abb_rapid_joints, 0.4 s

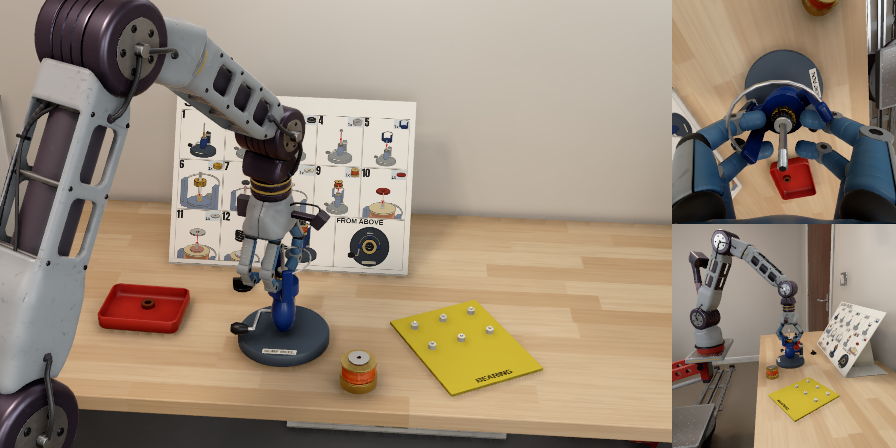R joints 27 25 107 1 48 169, 770 -239 110, 1 1 -100, -96 29 0, 33, tips 19 -25 131, 18 24 131, -18 20 130, -18 -20 130. Torso joints 334. Camera -517 -414 952, 87 5 -50, 7 -100 1
MoveAbsJ [27.5,24.8,107.0,0.7,48.1,168.8], vmax, fine, tool0;
g_MoveTo 32.8;
Set_thumb [18.6,-25.0,131.3];
Set_index [18.4,23.8,130.9];
Set_middle [-18.4,19.5,129.9];
Set_ring [-18.4,-19.7,130.0];
Set_torso [333.8];

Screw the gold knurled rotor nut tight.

MoveAbsJ [27.9,24.0,108.4,0.7,47.5,140.4], vmax, fine, tool0;
g_MoveTo 29.2;
Set_thumb [18.6,-22.8,130.4];
Set_index [18.4,23.0,130.6];
Set_middle [-18.4,22.2,130.3];
Set_ring [-18.4,-22.1,130.1];
